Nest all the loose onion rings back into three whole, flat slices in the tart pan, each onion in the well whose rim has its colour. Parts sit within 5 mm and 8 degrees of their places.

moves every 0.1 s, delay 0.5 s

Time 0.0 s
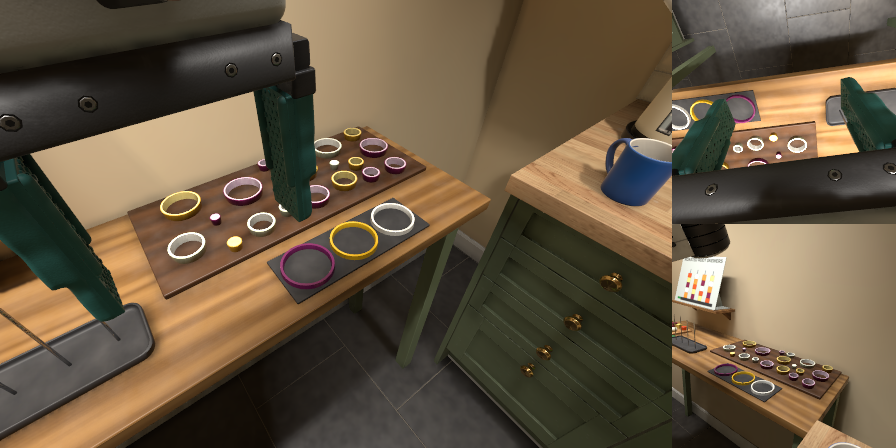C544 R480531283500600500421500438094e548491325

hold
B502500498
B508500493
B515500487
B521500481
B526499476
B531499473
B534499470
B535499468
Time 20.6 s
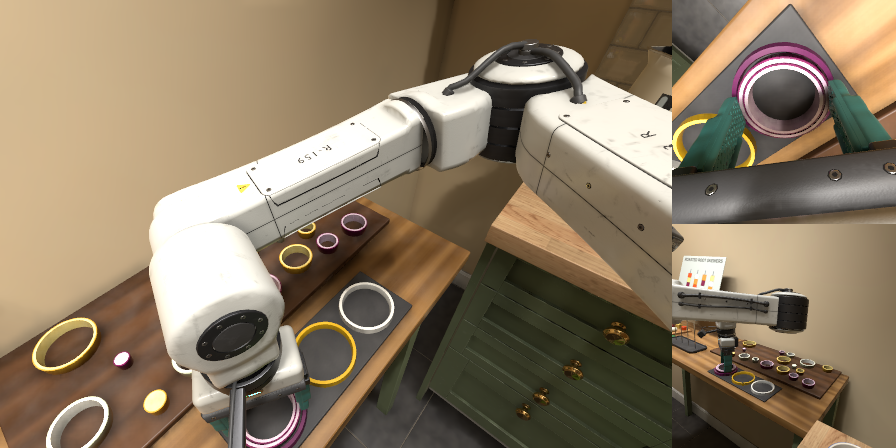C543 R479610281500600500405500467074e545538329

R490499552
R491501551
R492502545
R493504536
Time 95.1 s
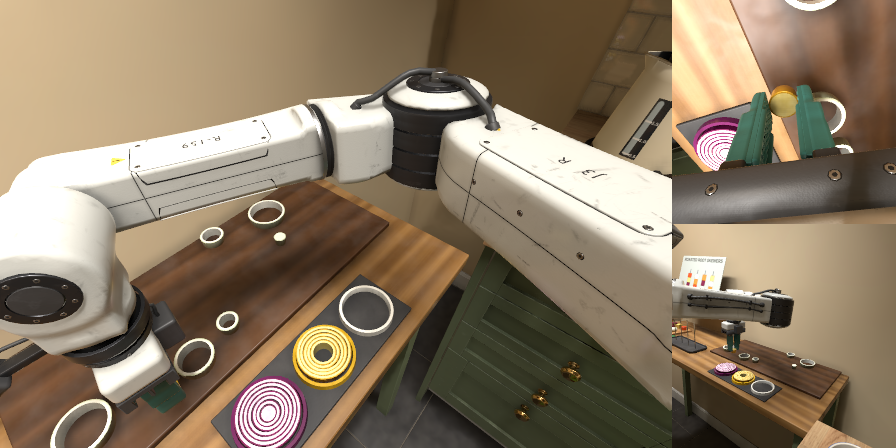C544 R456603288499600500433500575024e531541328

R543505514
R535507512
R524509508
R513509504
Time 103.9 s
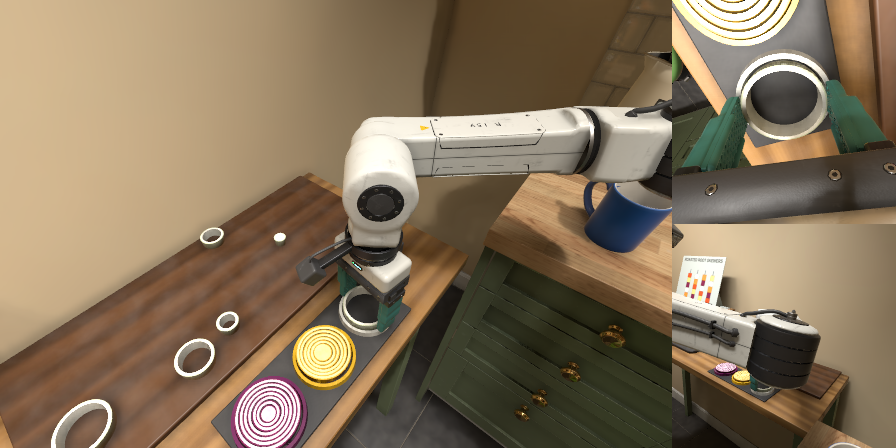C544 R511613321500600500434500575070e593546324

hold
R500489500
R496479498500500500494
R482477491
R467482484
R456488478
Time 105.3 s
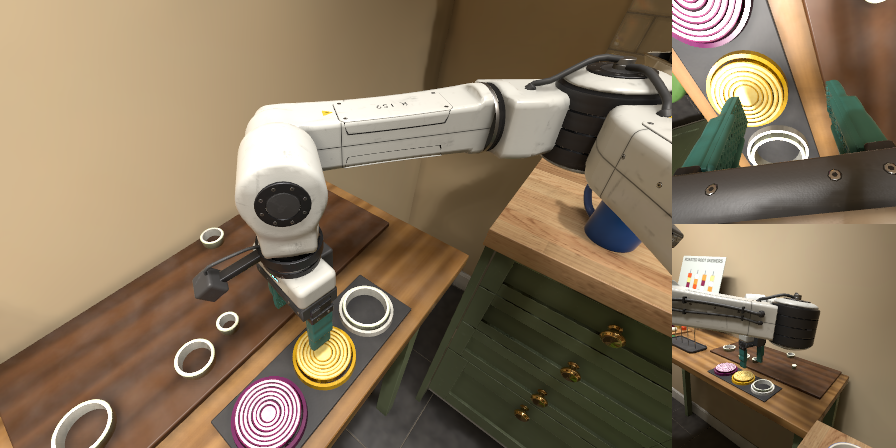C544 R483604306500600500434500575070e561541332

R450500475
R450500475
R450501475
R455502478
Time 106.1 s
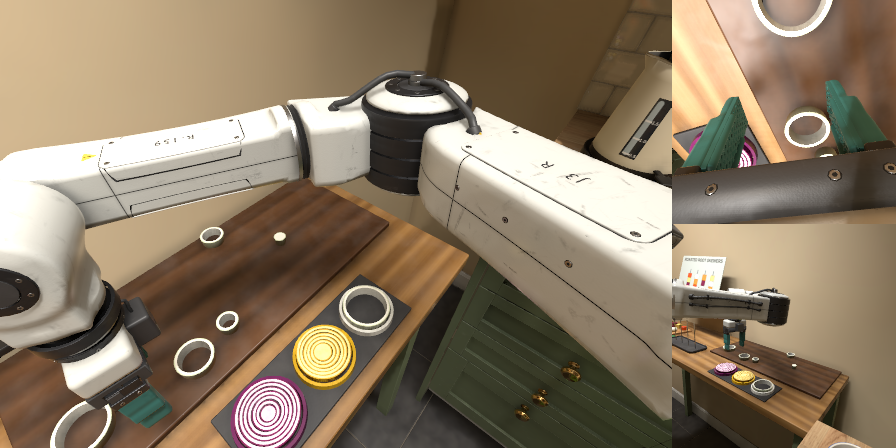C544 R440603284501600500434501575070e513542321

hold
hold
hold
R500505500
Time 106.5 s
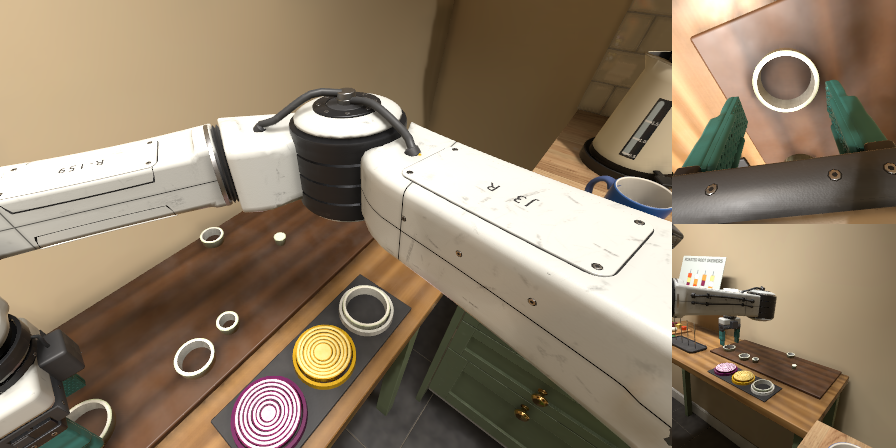C544 R428605278500600500434500575070e502542314

R500511500
R500512500
R500509500
R500505500
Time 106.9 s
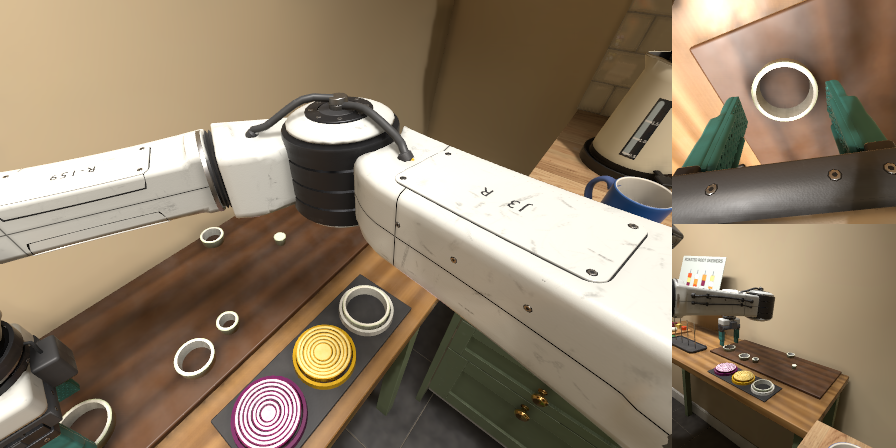C544 R428606277500600500434500575070e502543313

hold
hold
R500499500500500500487
R500500500
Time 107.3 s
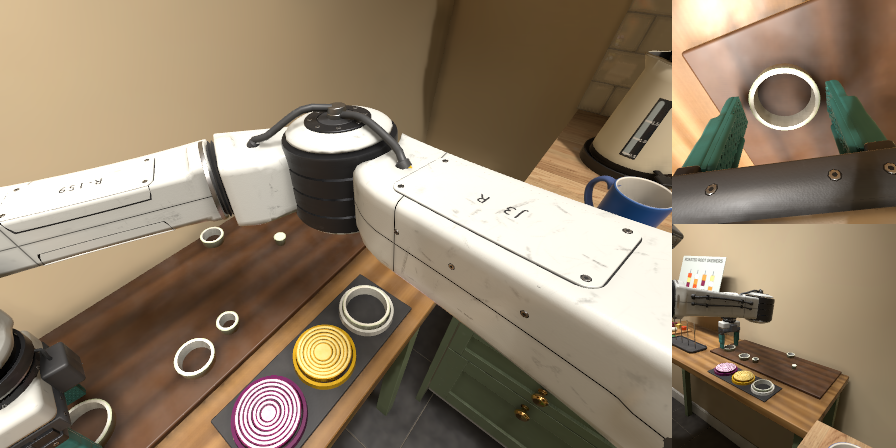C544 R427610277500600500434500575070e502545313

hold
hold
hold
hold
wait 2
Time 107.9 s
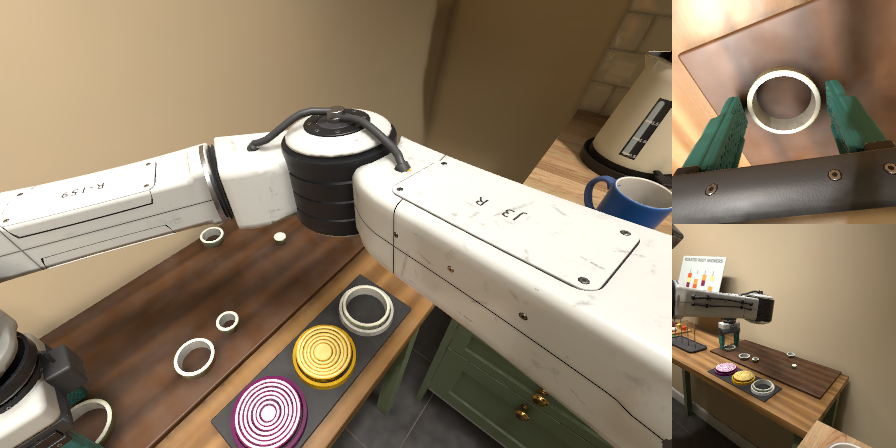C544 R427611278500600500434500575063e501545313

R501489500e501498501
R504479502
R518477509
R534482517
R546489523
R550496524
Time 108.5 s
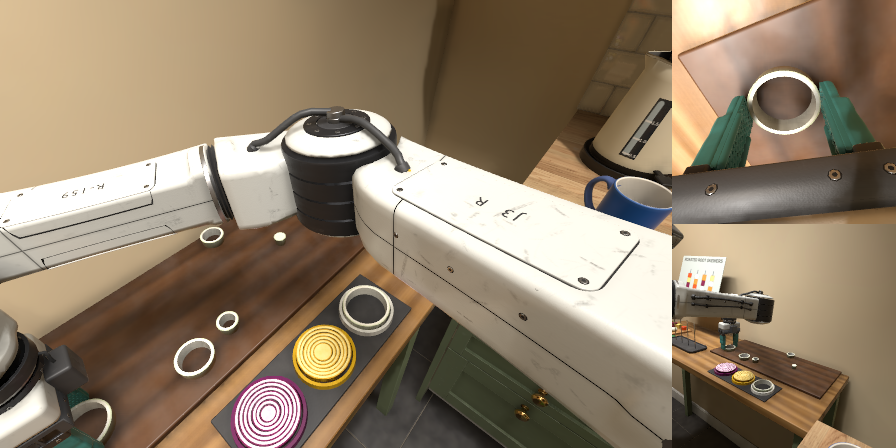C544 R428609277500600500434500575061e502545313

R552499525
R552500525
R552500525e556501515
R552500526e557502511
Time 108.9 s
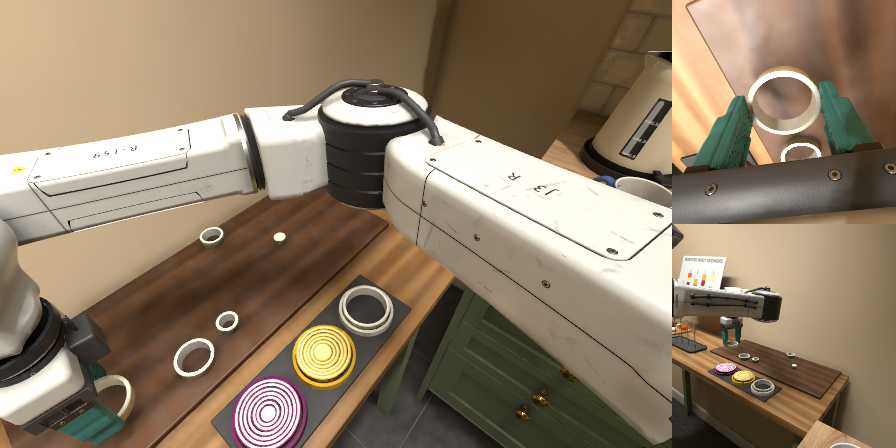C544 R440602284499600500434500575061e514541321

R552500526e558502507
R552499525
R552500525
R552500525
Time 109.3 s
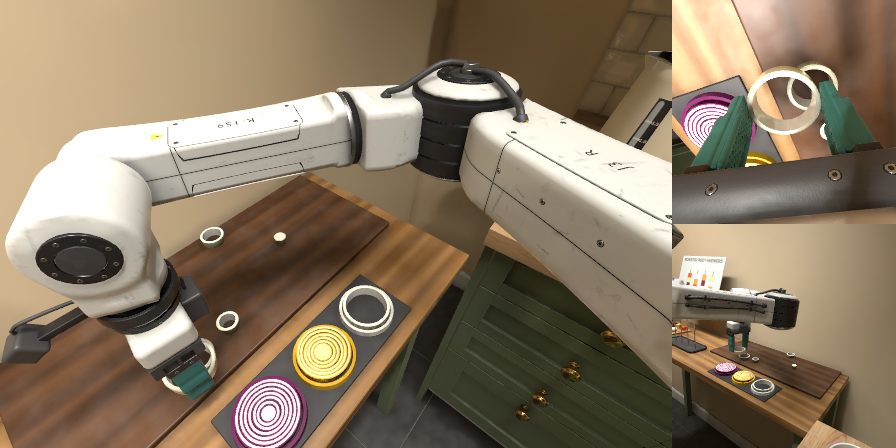C544 R462602295499600500434500575061e537541330

R552501525
R551502525
R545505522
R536507517
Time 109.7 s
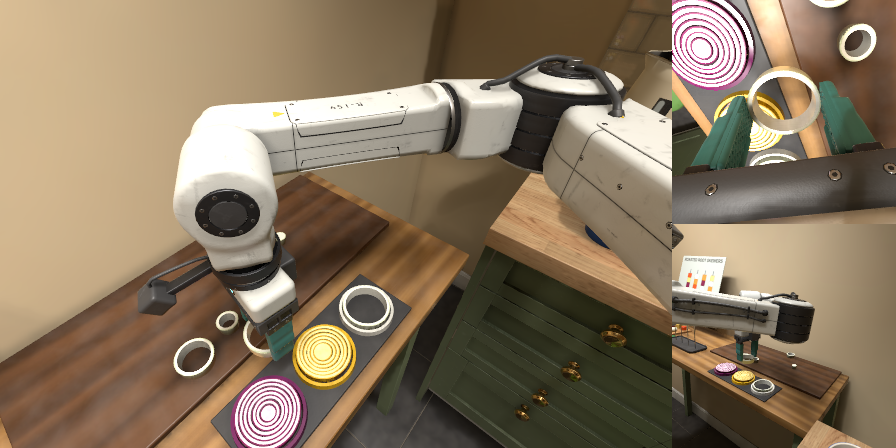C544 R484602306500600500434500575061e562541332

R523510511
R513510507
R506507503
R502502501
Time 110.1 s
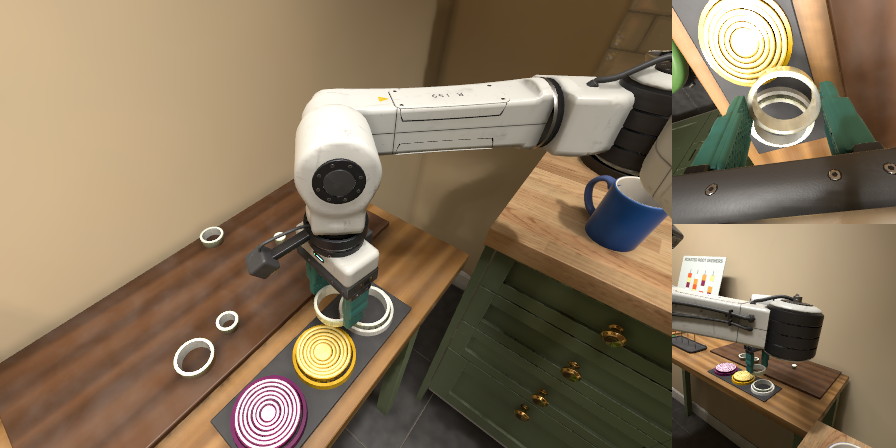C544 R505603317500600500434500575061e586540327

hold
hold
hold
R500504500e499507499
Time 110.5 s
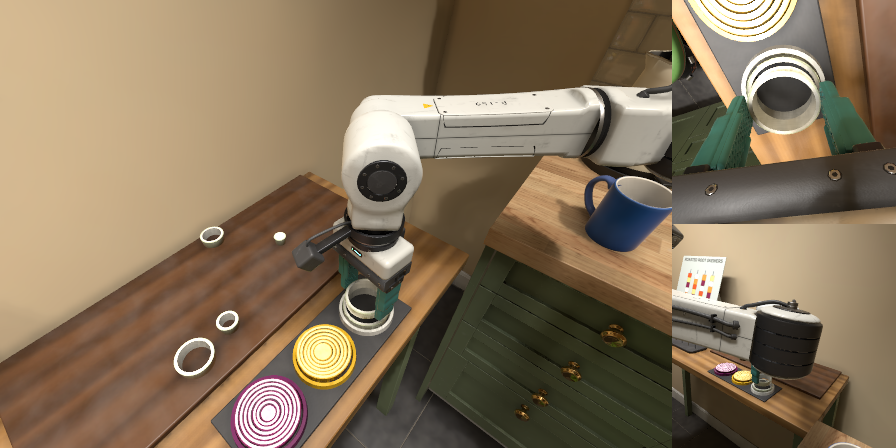C544 R512607321500600500434500575061e594541325

R499509499
R499511499
R500509500501500500510
R500506500501500500506
hold
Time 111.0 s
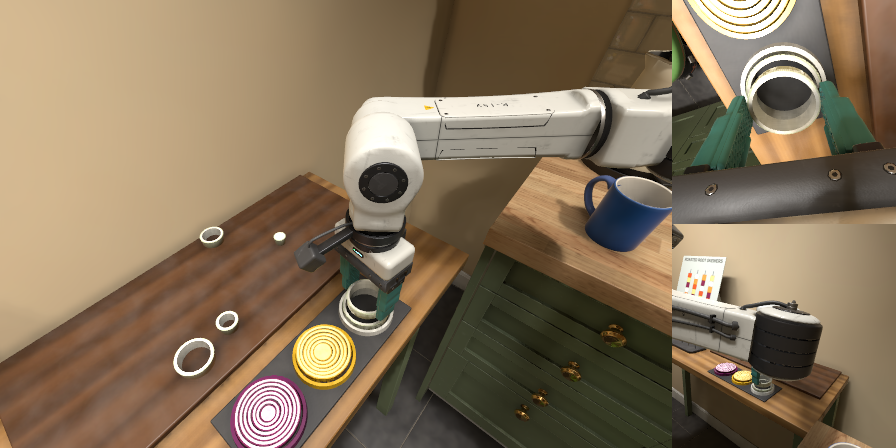C544 R512607321500600500434500575061e593542324

hold
hold
hold
hold
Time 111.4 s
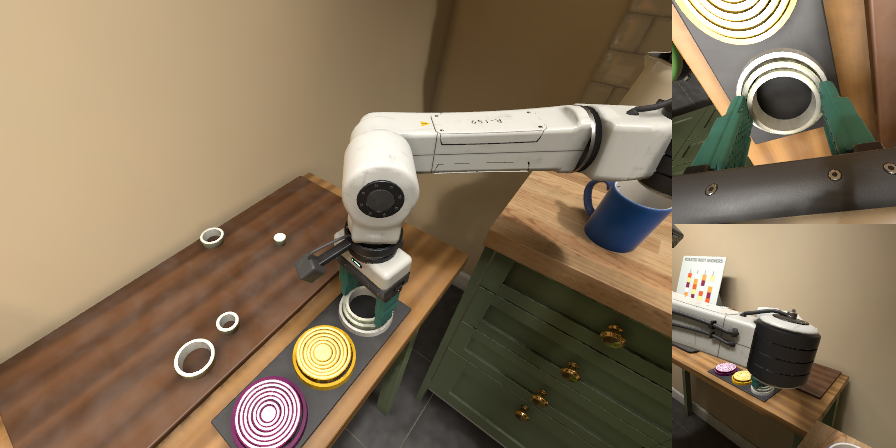C544 R511612321500600501434500575061e593545324

R500491499
R496483498500500500494
R483481494
R468484489
R458490485
R454495484
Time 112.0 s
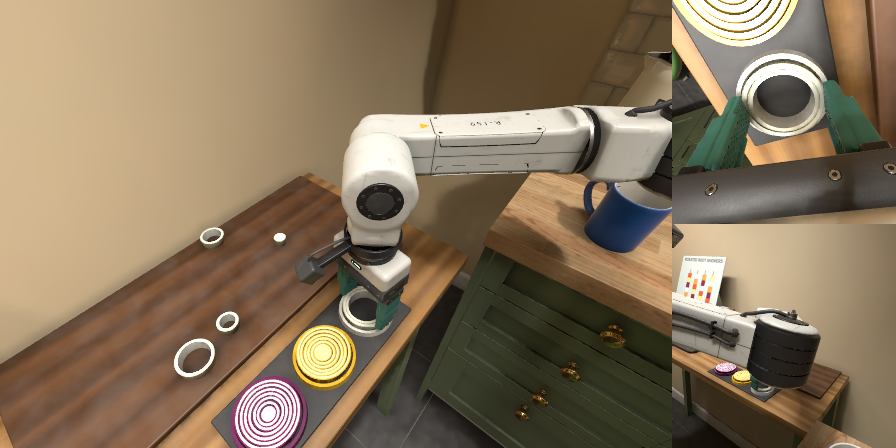C544 R511611320500600500434500575067e593545324

R453498483
R453499483
R452500483
R452500483e449505501
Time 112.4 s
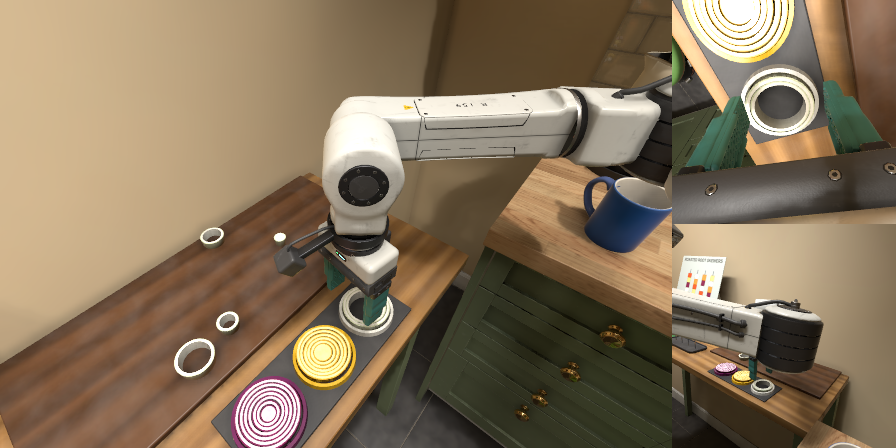C544 R502604317500600500434500575062e581541329

R453500483
R454501484
R459502486
R466504488
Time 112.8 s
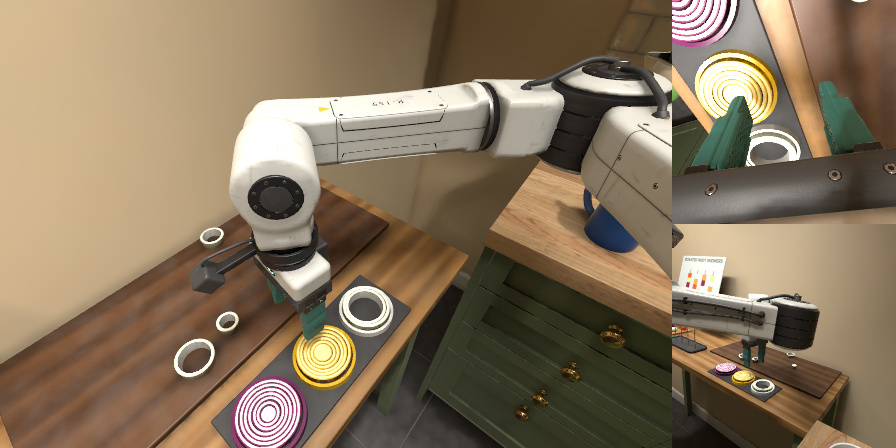C544 R482604310501600500434500575060e558541332

R477505491
R486506494
R494504498
hold
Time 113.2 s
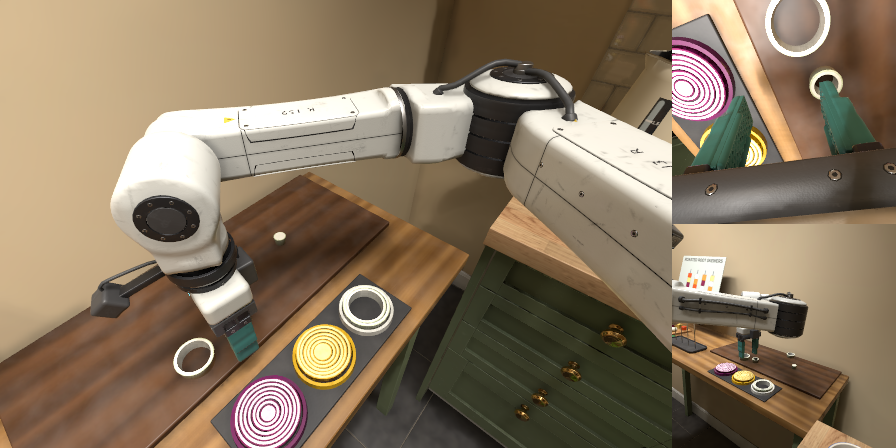C544 R462603302501600500434500575060e537542330

hold
hold
hold
hold
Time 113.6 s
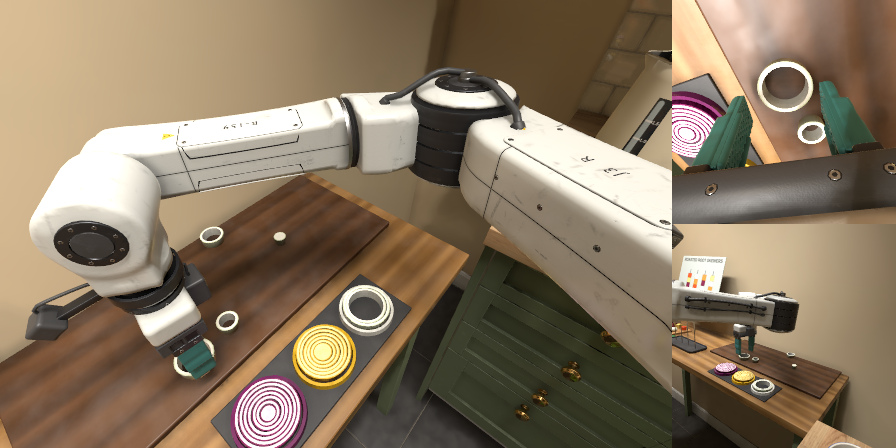C544 R453606299500600500434500575060e530543328

hold
R500499500
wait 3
R500505500
R500510500
R500512500
R500509500
hold
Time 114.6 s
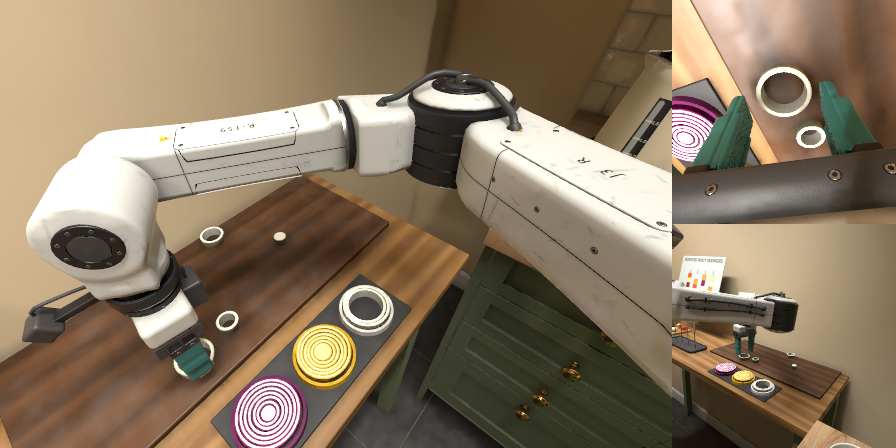C544 R453606299500600501434500575060e530543328

hold
R501500499500500500487
hold
R500501500
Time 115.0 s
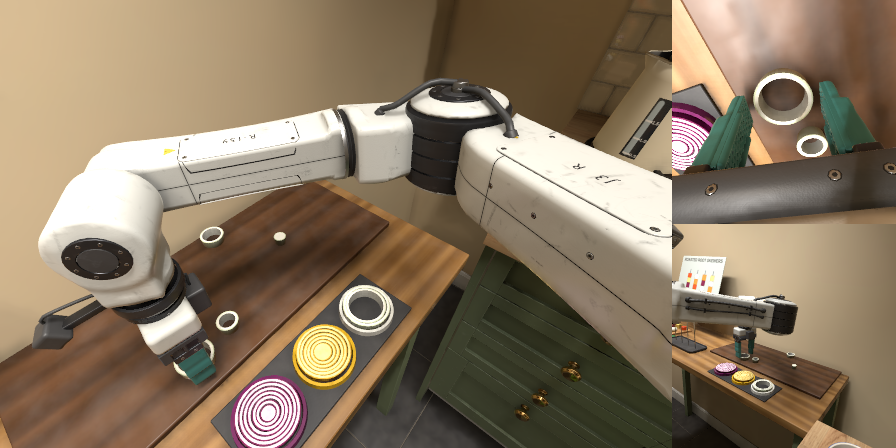C544 R453610299500600501434500575060e530545328

hold
hold
hold
hold
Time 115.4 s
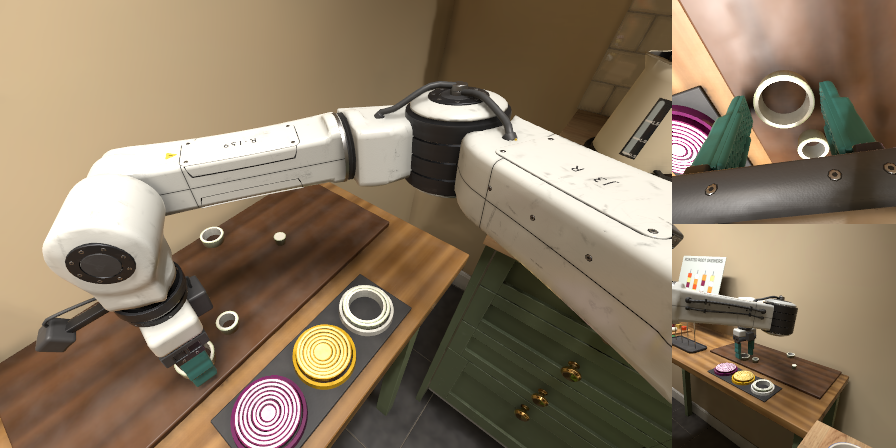C544 R453610299500600501434500575060e530546328

hold
R500491500
R502482500500498500500
R508480502499492500500
R514483505499486500500
R520488507500483500500
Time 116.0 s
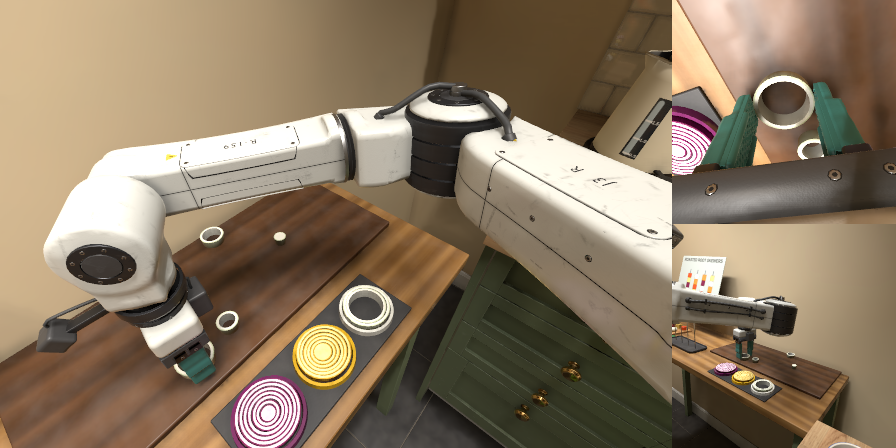C544 R453611299500600500434500575051e530546327

R524493508500482500500
R526496510500481500500
R527498510500481500500e529502504
R527499509500482499500e527501503
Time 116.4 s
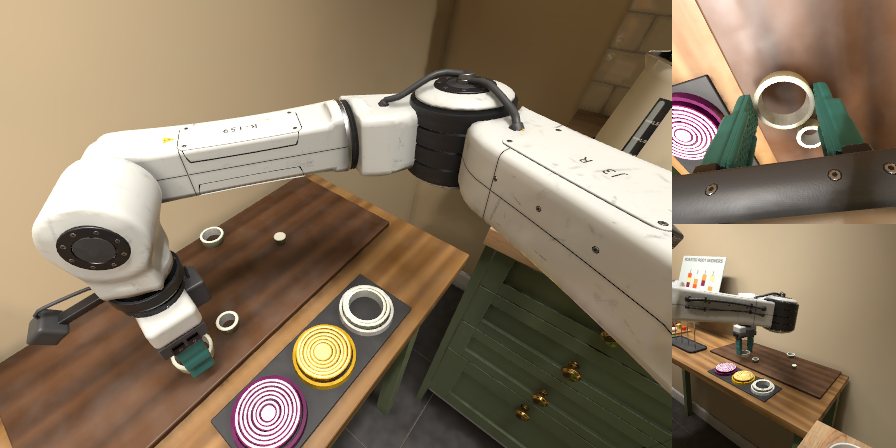C544 R455604300500600500428500569051e533542329

R527500509500482499500
R527499509500482500500
R527500509500482500500
R526500509500482500500
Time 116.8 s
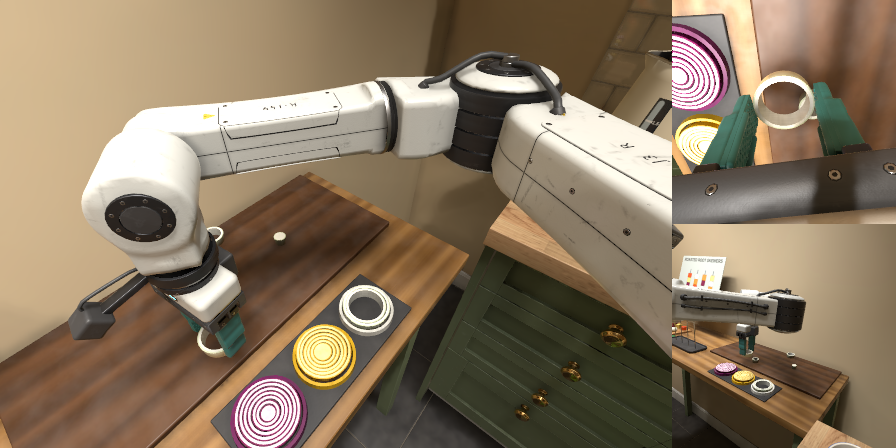C544 R465601304499600500412499547051e545540331

R526499510500482500500
R527499510500482499500
R527500509500482499500
R526500509500482500500
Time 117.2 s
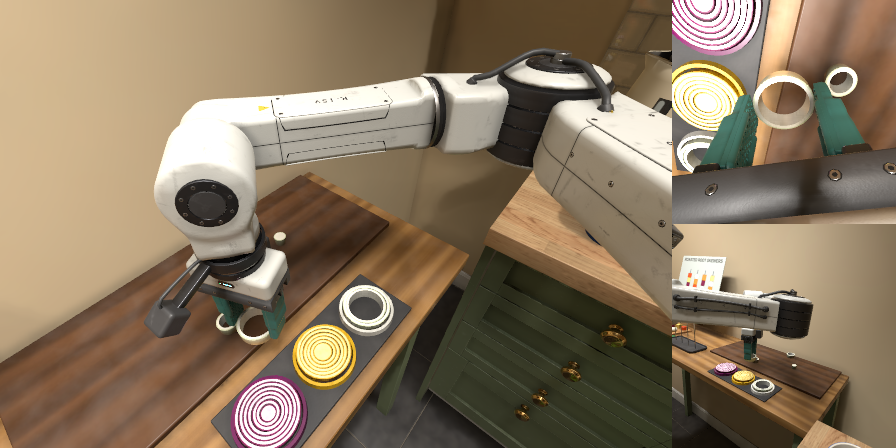C544 R477601308500600500402500522051e557539332

R527500509500482500500
R527501509500482500500
R526502509500482499500
R526503510500482499500e527501492
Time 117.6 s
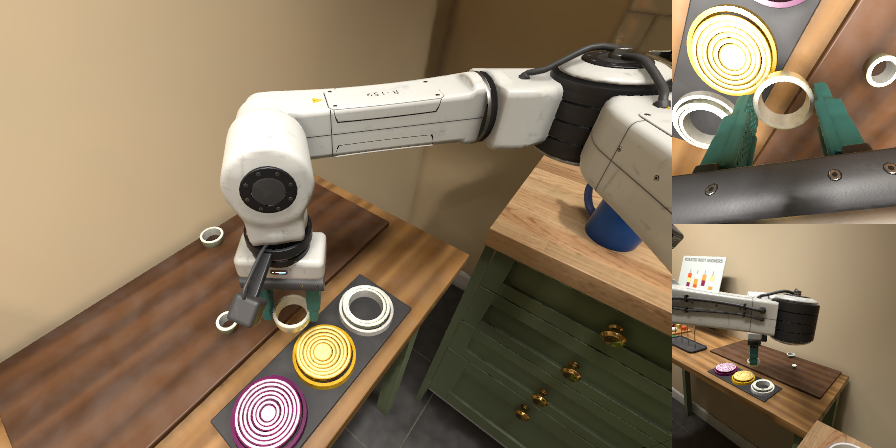C544 R488601312500600500400500495051e569538331

R526504509499482500500e527504490
R522506507499482500500
R517507506500483500500
R511508504501487500500
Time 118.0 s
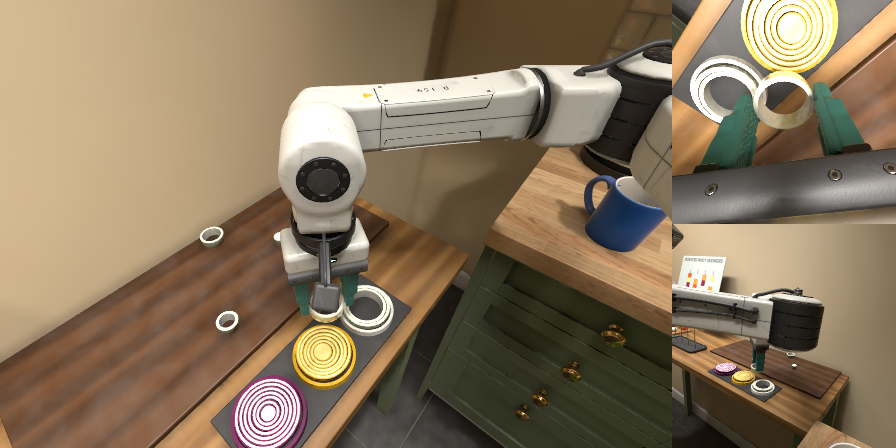C544 R499602316500600500405500468051e582537329

R506506502500492500500
hold
R500501500
R500500500
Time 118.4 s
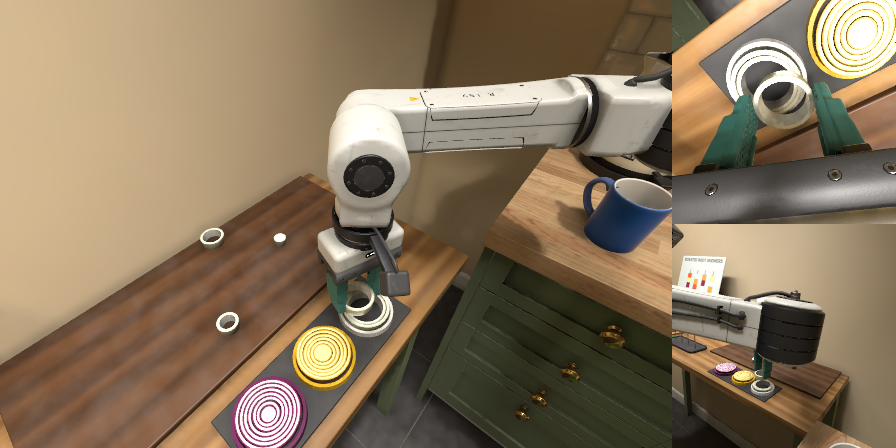C544 R509605320500600500417500444051e592539325

hold
R500501500
R500505500
R500509499
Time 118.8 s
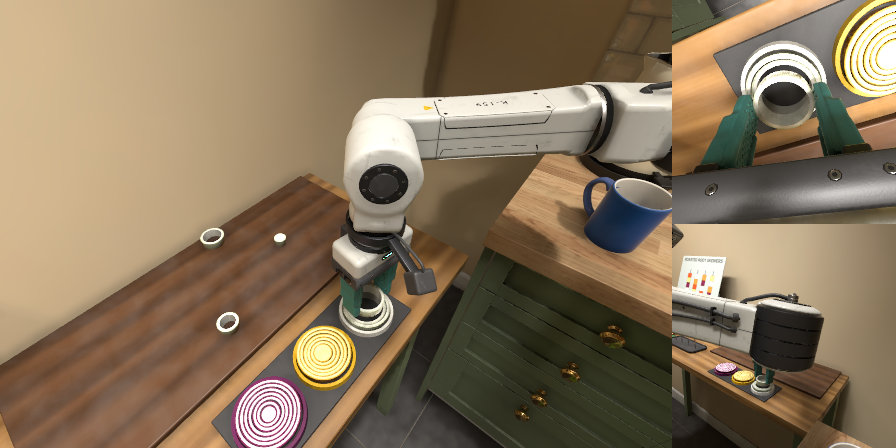C544 R511607321500600500423500436051e593539325

R500510499
R500509499501500500510
R500506500501500500505
hold
hold
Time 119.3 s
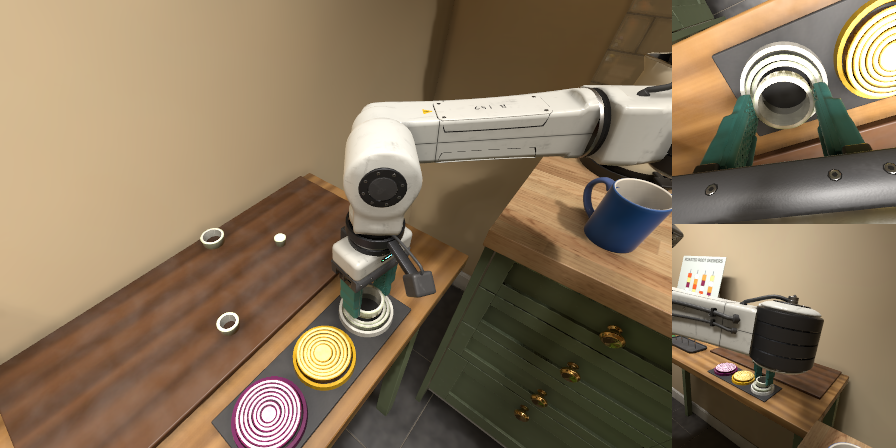C544 R512609321500600500423500436051e593541325

hold
hold
hold
hold
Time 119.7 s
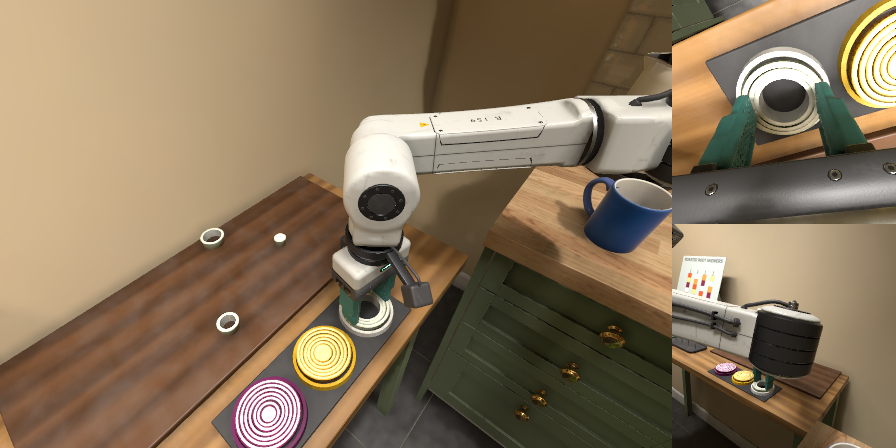C544 R512612321500600500423500436061e593542325

R499491501
R496481502500500500494
R483478509501500501500
R468482517503500503500
R458489522504499503500e467500512
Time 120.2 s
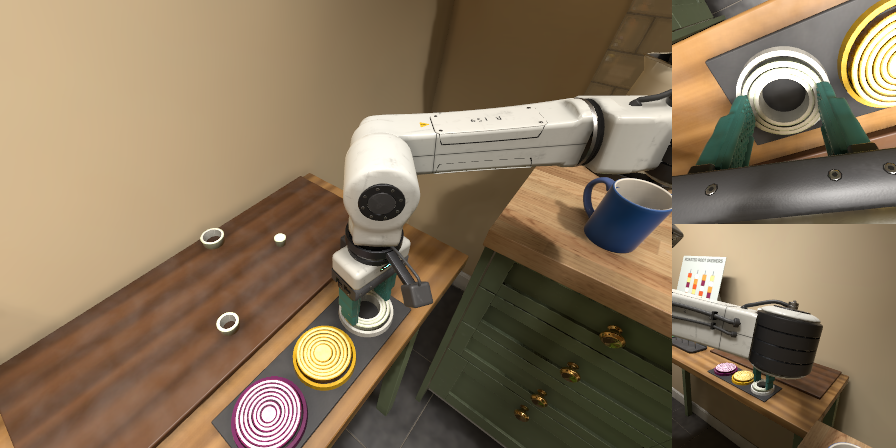C544 R512612321500600500423500436056e593542325

R454495524504500503500e461503512
R453499525504500503500
R452499526504500503500
R452499526504500503500
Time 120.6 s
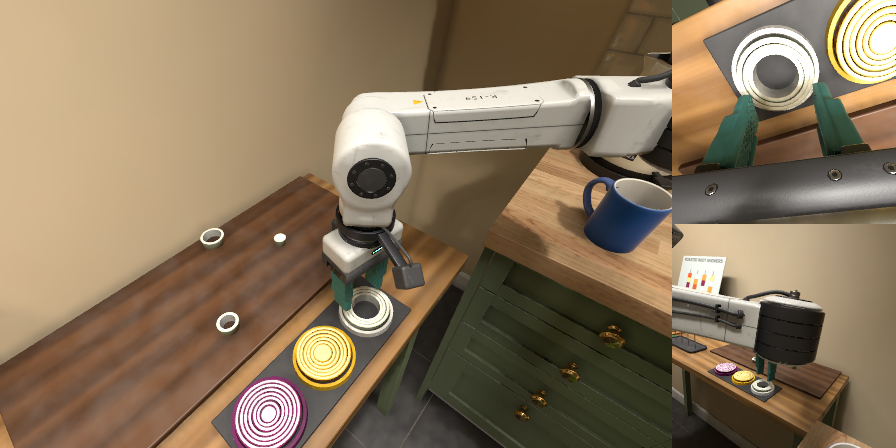C544 R504604325498600502423500436050e587538327

R452501526504500504500
R452500526504500504500
R452500526504500504500
R452500525504500503500
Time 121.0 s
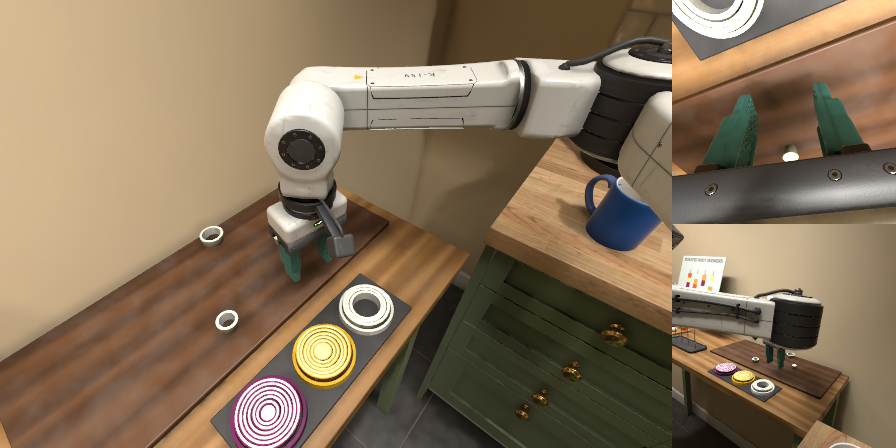C544 R484602335494600507423500436050e570537331

R453501525504500503500
R458502522503500502500
R466504519
R476506514
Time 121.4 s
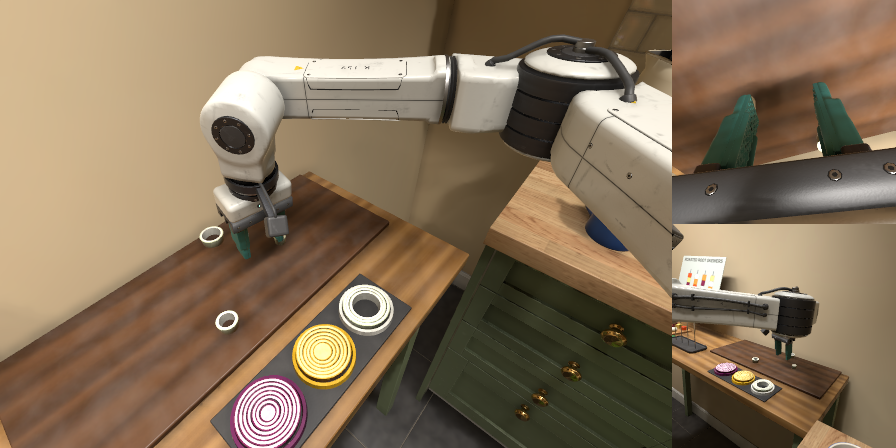C544 R463602345489599512423500436050e552538332

R486507509
R494504504
hold
hold
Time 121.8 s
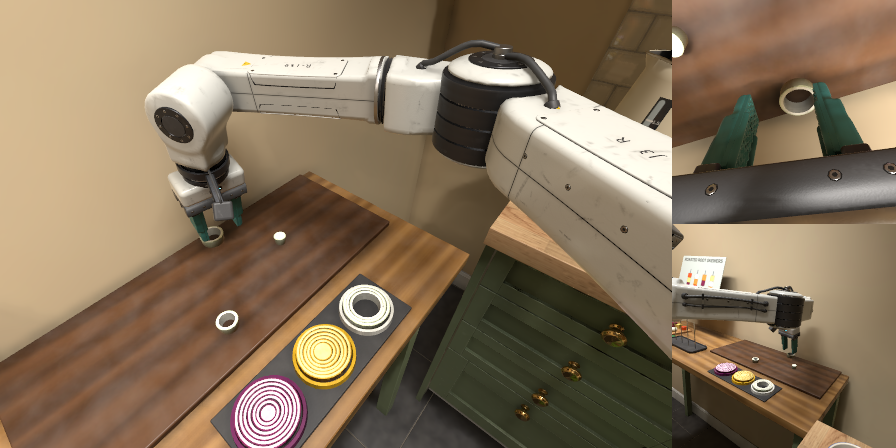C544 R446603354487598515423500436050e534539329

R501500500
R501501500
R500506500
R500511500
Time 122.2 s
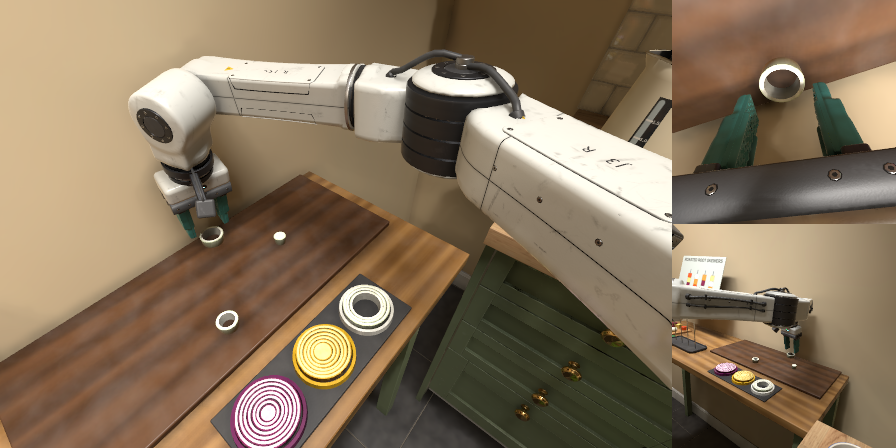C544 R442605357487598516423500436050e529540328

R500512500
R500509500
R500505500
hold
hold
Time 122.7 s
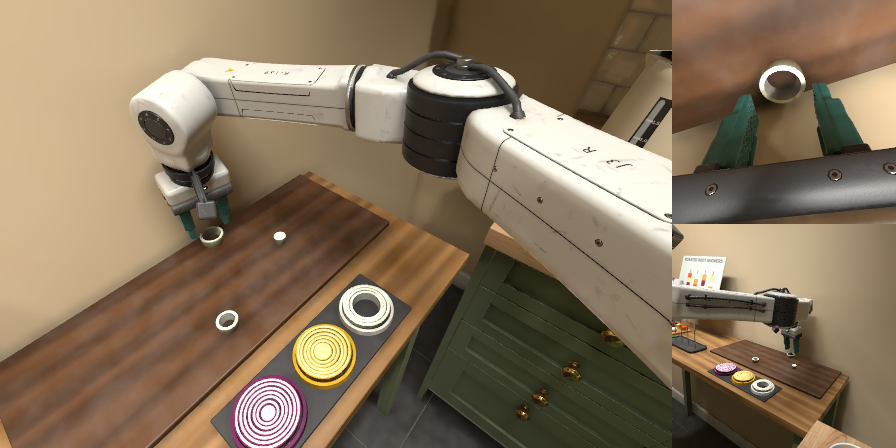C544 R442607357487598516423500436050e529541328

R500499500500500500488
hold
R500500499
hold
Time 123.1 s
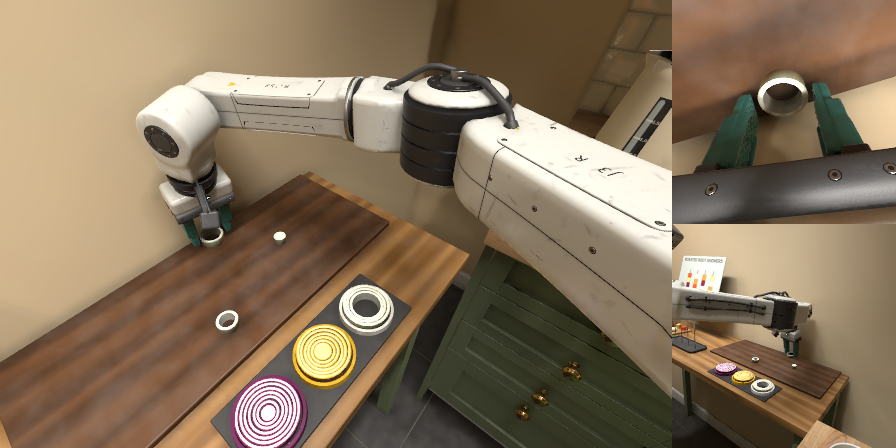C544 R442610357487598516423500436050e529542328

hold
hold
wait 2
R500491500
R503482499500501500500
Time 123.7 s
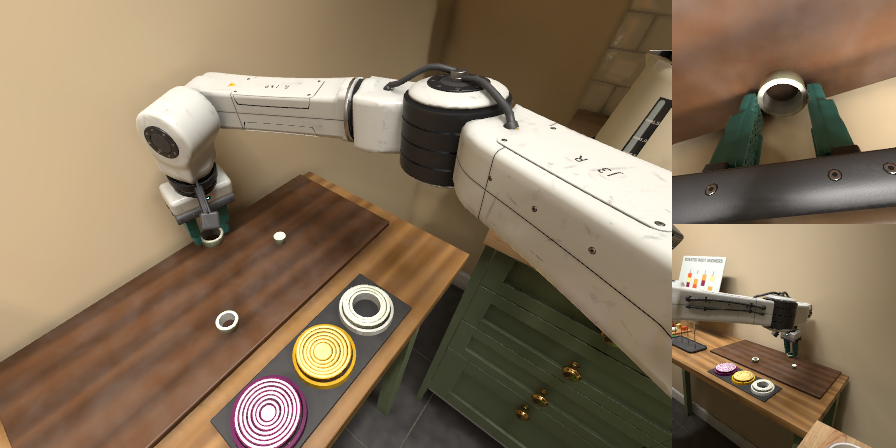C544 R442610357487598516423500436041e529542328

R514478493500508500500
R526480487500515500500e528490507
R535487482500519500500
R541493479500520500500
R544498478500519500500
R544499478500519499500
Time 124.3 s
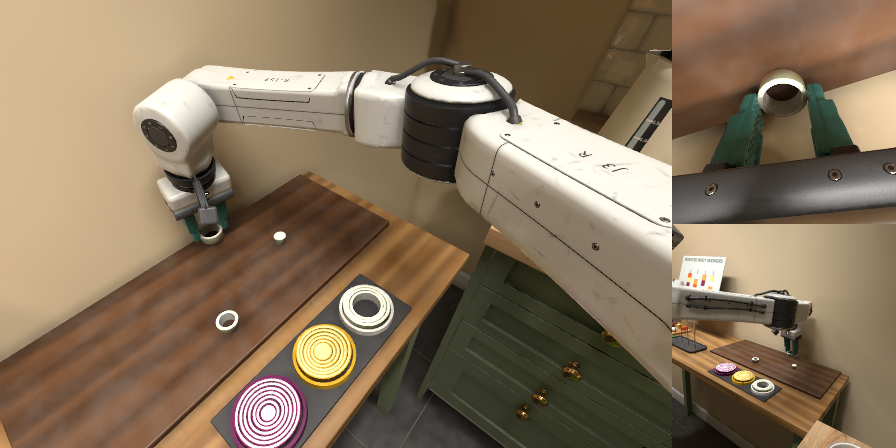C544 R443605356487598516422500438041e532539329

R544500477499520499500
R544500477499520500500
R544500478500519500500
R544500477500519499500
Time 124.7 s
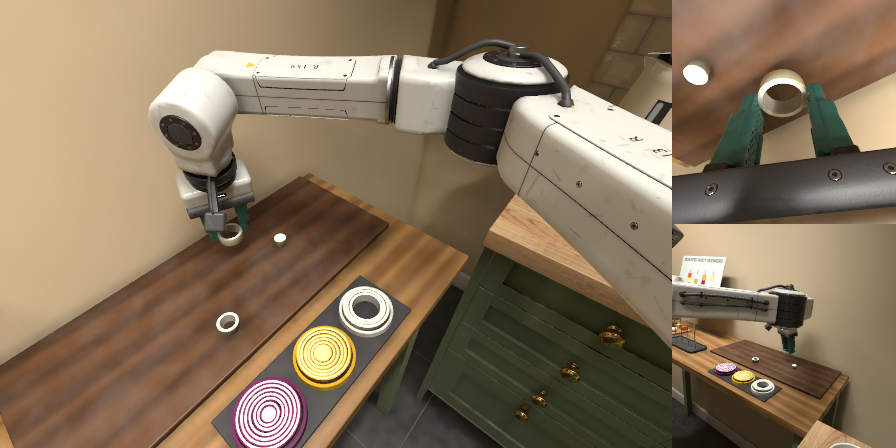C544 R458602348491598520408500461041e547537332

R544500477499520499500
R544500477499520499500e532504495
R544502478500519500500
R543503478500519500500
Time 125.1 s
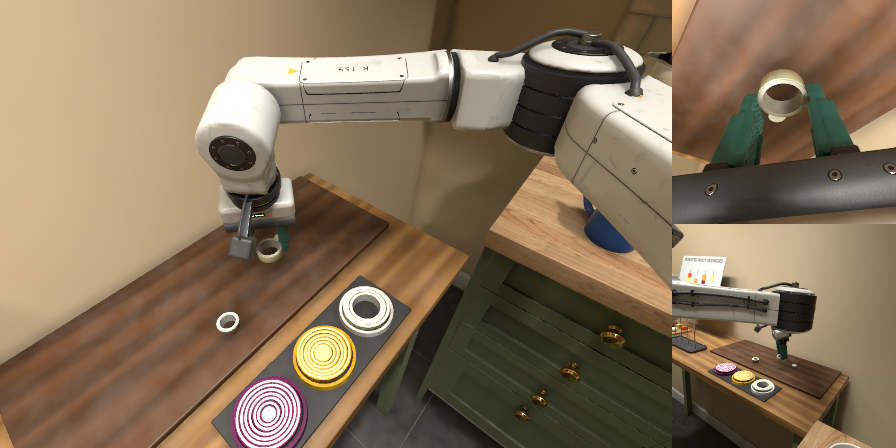C544 R477601339497598521401499488041e562535332

R538505481499520499500
R530509484499519499500
R520510489500514500500
R511509494500508500500
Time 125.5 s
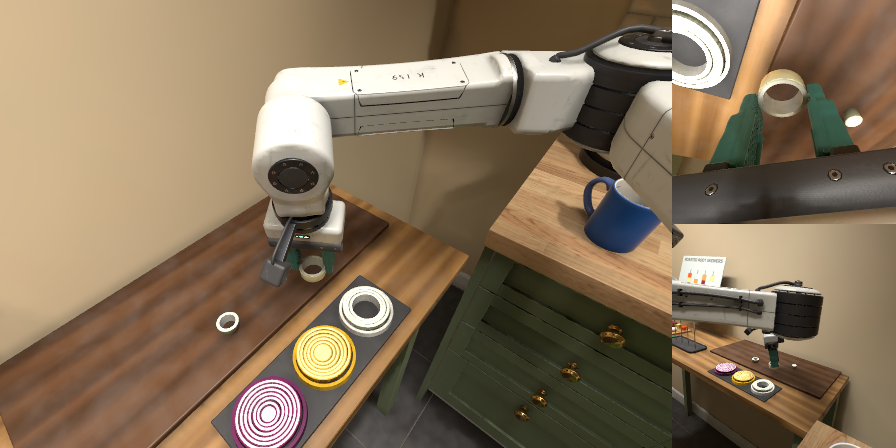C544 R496602330503598521401500517041e577536330

R504506497
hold
R500500500500501500500
hold
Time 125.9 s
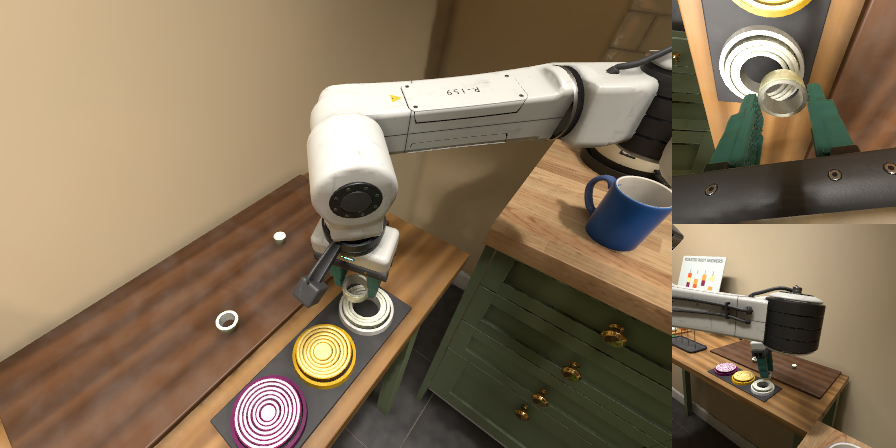C544 R510603323509598519410500543041e586537328

hold
R500504500
R500509499
R500511499
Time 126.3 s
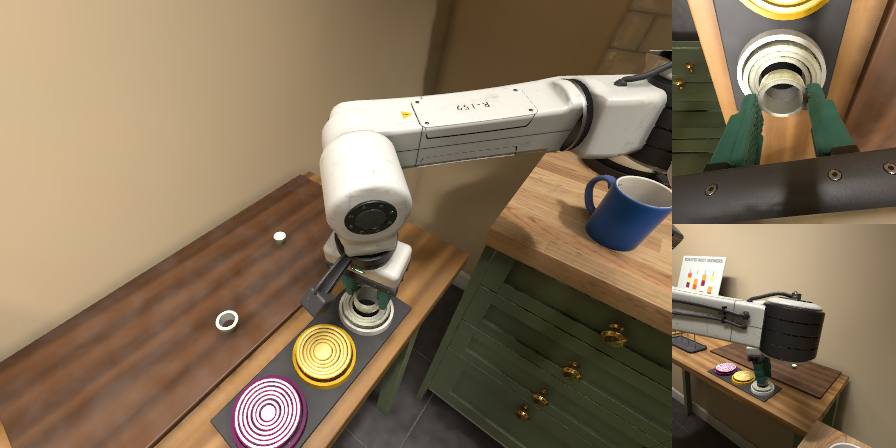C544 R512606322510598519412500547041e587538327

R500509500500500500505
R500505500
R500502500
hold
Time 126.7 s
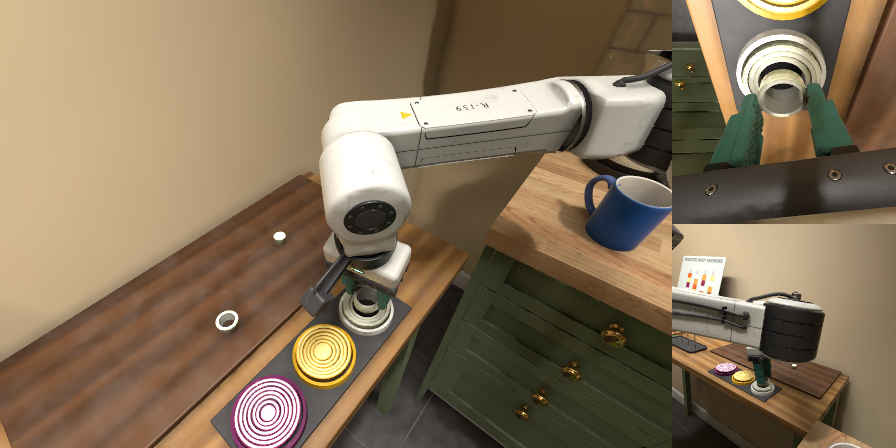C544 R512607322510598519412500548041e586539327

hold
hold
hold
R499491500
